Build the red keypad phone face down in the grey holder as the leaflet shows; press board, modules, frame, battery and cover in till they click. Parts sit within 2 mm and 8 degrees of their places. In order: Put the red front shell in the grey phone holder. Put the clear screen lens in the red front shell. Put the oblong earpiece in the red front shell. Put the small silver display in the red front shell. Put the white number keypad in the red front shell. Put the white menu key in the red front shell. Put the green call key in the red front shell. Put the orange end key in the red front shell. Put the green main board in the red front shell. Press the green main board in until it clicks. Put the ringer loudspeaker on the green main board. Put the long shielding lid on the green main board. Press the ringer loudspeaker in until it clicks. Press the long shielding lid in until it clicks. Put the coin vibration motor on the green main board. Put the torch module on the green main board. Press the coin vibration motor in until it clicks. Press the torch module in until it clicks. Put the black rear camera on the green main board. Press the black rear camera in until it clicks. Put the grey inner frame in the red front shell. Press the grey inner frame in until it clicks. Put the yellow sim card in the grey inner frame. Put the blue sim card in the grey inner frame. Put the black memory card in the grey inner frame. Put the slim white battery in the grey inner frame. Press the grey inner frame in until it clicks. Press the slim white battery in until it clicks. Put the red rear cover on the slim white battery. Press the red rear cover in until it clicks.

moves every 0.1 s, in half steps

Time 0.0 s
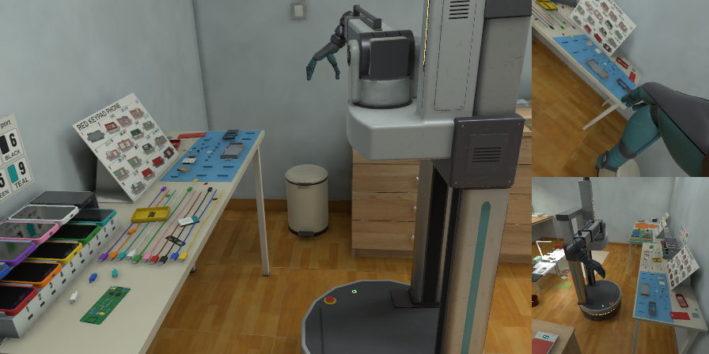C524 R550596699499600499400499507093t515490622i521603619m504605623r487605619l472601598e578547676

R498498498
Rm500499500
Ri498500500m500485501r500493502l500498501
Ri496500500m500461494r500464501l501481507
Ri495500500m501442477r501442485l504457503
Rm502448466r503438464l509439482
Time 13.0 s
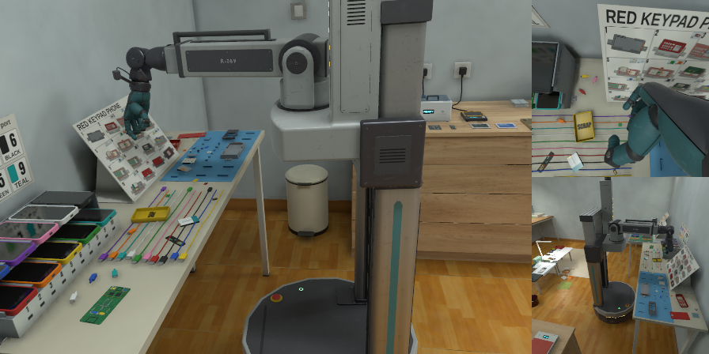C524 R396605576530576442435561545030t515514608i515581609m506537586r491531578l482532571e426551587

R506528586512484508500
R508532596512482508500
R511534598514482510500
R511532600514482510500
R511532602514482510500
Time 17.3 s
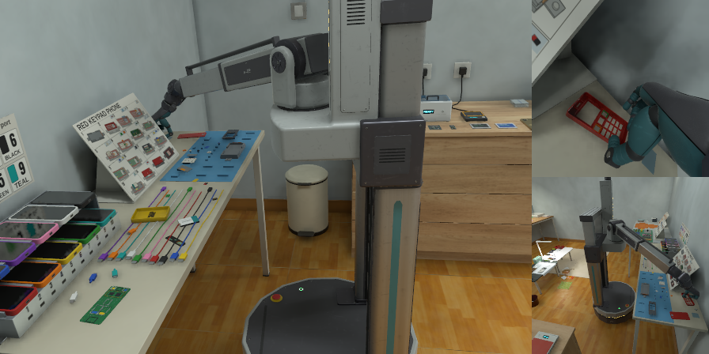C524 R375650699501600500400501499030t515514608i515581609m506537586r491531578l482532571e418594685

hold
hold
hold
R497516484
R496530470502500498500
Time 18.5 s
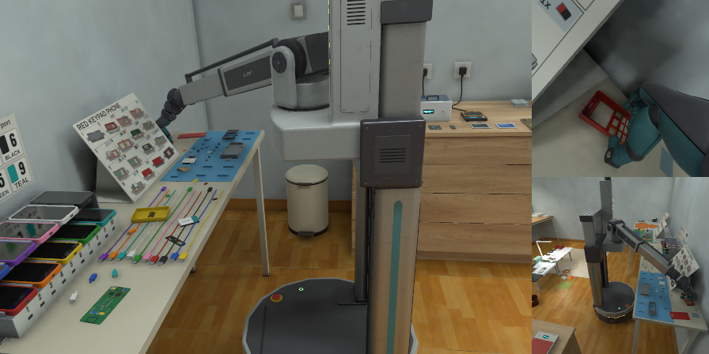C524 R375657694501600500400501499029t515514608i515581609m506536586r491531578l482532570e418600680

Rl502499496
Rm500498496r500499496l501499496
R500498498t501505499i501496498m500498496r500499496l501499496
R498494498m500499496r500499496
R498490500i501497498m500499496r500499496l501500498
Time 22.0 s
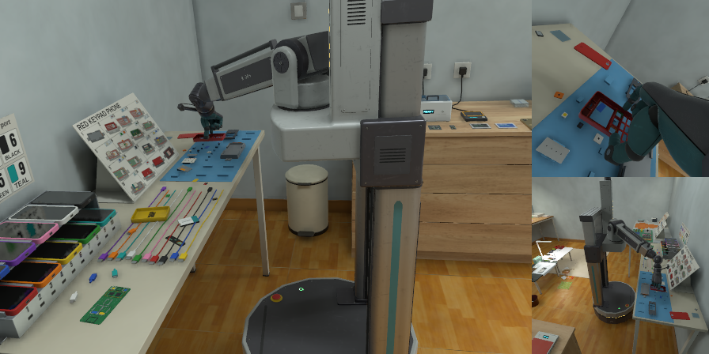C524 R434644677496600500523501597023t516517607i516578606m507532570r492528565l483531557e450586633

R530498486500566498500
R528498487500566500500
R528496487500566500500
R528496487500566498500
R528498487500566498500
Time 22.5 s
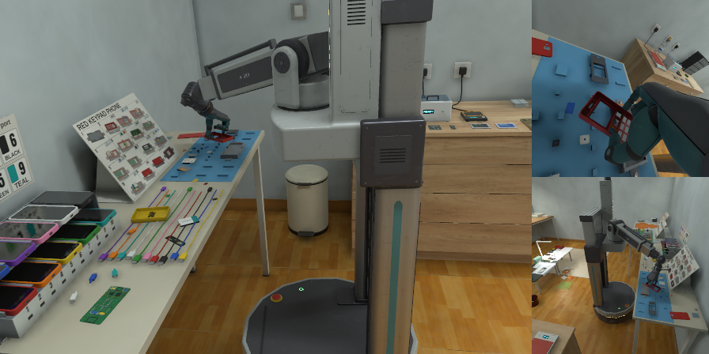C524 R443643673496600503575501566023t516517607i516578606m507532570r492528565l483531557e444586635

R528498487500566500500i501494499
R528498487500564500500
R528498487500564498500
R528498488500564498500t500508497i501493498
R526498489500562498500
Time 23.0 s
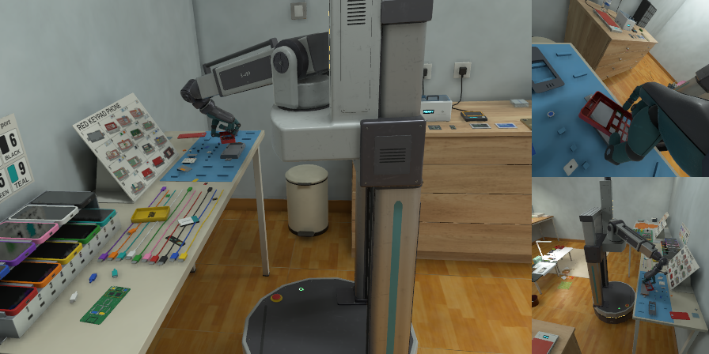C524 R452642670498600506599501511023t516518607i517579606m507532570r492528565l483531557e442585643

R520498490500550498500
R513500493500534498500
R506500497500518500500
hold
hold
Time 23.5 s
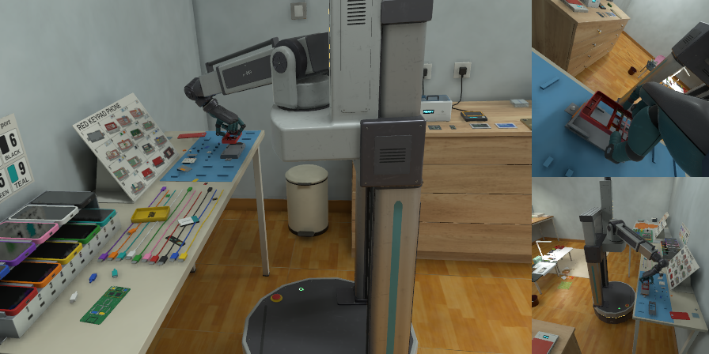C524 R455642668500600506599501483022t516519606i517580606m507532570r492528565l483531557e443585648

hold
hold
R496524499500500502500
R493548497501500504500
R493546497501500504500
R496530499
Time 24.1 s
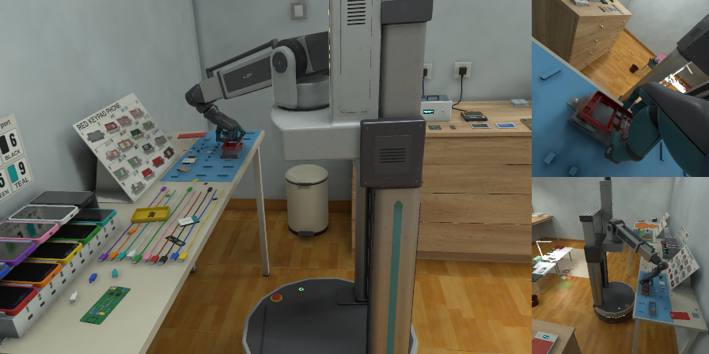C524 R454649668498600507598503483022t516519606i517580606m507532570r492528565l483531557e443591648

R498516498
R498508500
R500504502
hold
R500500502
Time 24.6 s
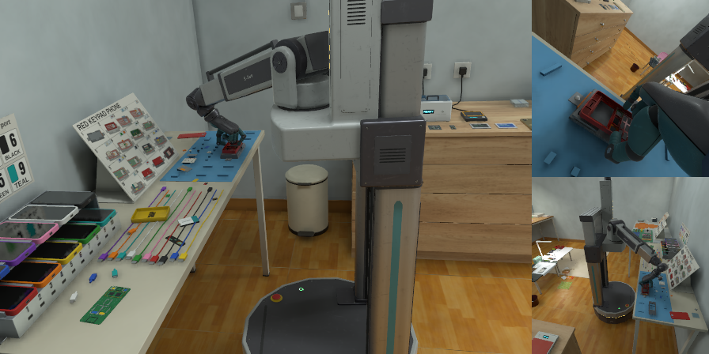C524 R455652668498600506598503483022t516519606i517580606m507532570r492528565l483531557e444594648

R500500502502500500500
R498502500502500498500
R498502498501500496500
R498502500501500494500
R498504500501500494500
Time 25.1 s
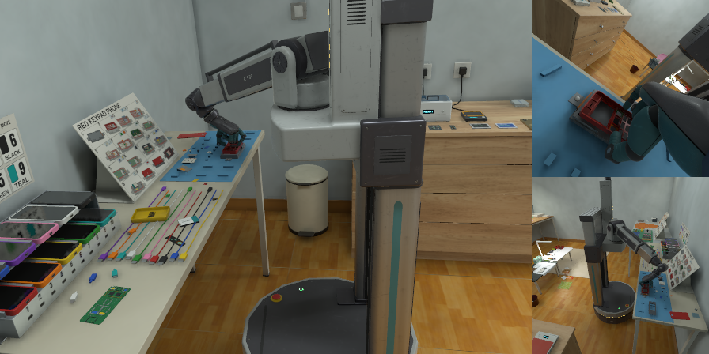C524 R455652668500600508599501483022t516519606i517580606m507532570r492528565l483531557e443595648

R496508499501500496500
R496510499501500496500t499505498
hold
Rt499503499i500493498l501500500
Rt500501500i500497500r500500499l500500499
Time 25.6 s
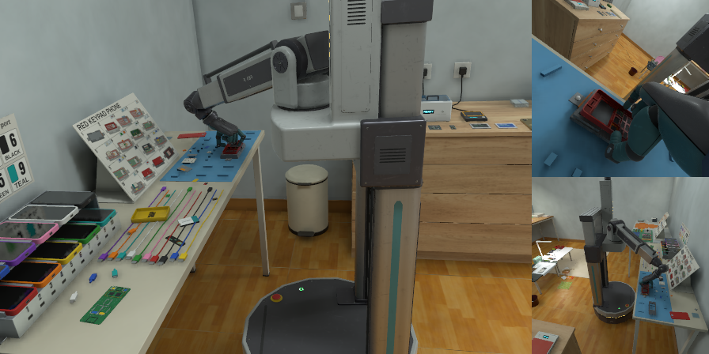C524 R455653668503600508599498483022t516520605i516581606m507532570r492528565l483531557e441596648

Rt500499500i500500501r500500501l500500501
Rt500499501i500501502r500500501l500500501
Rt500498501r500500501
Ri500502503r500500499
Rt499497501i499504505r500500499
Ri499505506
Ri499505506
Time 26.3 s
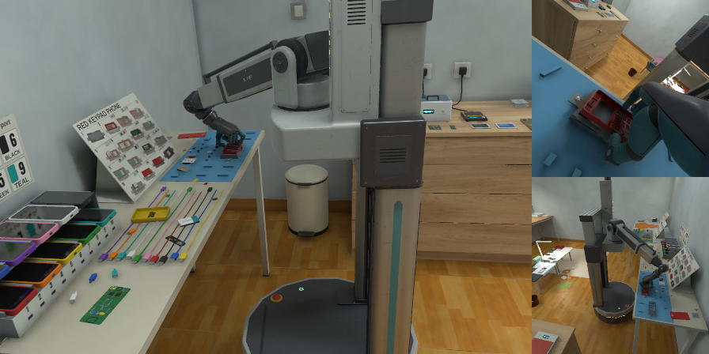C524 R455653668504600508598497483026t515516607i516582610m507532570r493528565l483531557e441596648

Rt500499500i499505504
hold
Ri500504502
Rt500498501i500499499m500500504r500500502l500500502
Ri500496496
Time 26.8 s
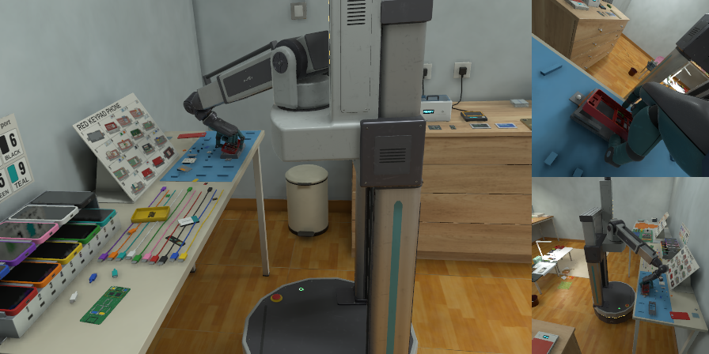C524 R455654668503600508599498483030t515515607i516587614m507532571r493528565l483531558e441597648

Ri500495495l500500502
hold
R499488494498500500500
R497468486494500503500
R496466478491500504500t500500501m500501503r499501502l500500502
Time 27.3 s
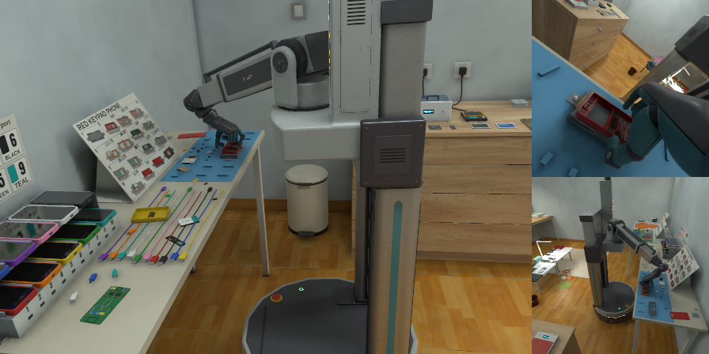C524 R455651667502600506599499483029t515514608i516582609m507532574r493528567l483531559e442593647

R494480471488500502500m500502507r499502505l500500506
R495492474490500502500m500503509r499501506l500501505
R495498487m500503508r499501506l500501507
R498500498498500500500m500502506r500500504l500501506
Rr500501503
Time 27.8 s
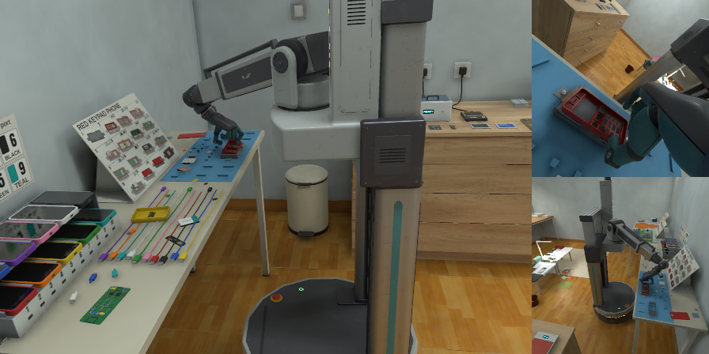C524 R454648662500600500599500483031t515513609i516582609m507536584r491530575l482532567e442591646

Rr500501502
Rl500501502
Rm500500501l500501502
Rt514507503i500507501m499503507r500501502
Rt539525501i502526502m498524528r499505515l499501506
Rt552546490i506546492m497573534r493546539l492518525
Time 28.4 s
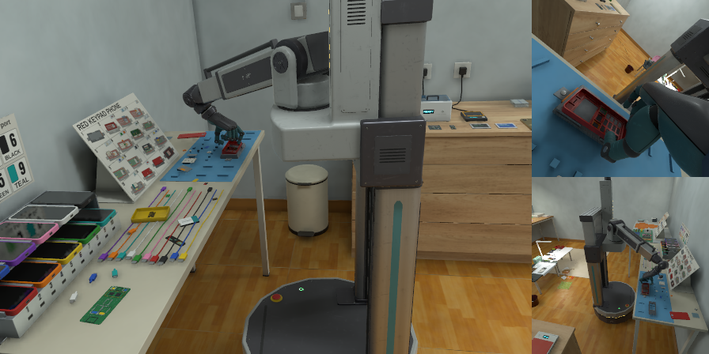C524 R454648662500600500599500483031t530520612i516591611m506541596r491532582l482533571e442591646

Rt542562474i510547483m498598512r492585530l481556530
Rt511565465i508531483m500588485r493596503l480575512
Rt490549471i506515488l484565492
Rt490526482i503503497m501511492l494532487
Rt491508496i502497504m500493506r500509492l498511492
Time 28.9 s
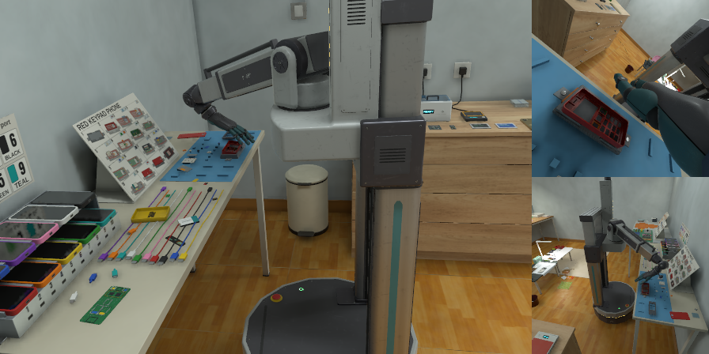C524 R454648662500600500599500483028t563599575i526639594m504645602r483634601l460611590e442590646

Rt493495509i502491509m500454522r501484511l500498502
Rt486487517i502481516m501408505r504432517l506466514
Rt479481517i502477516m501399469r508399487l516430501
Rt477484511m500430456r508412458l519424476
Rt485490504r505454455l510449465
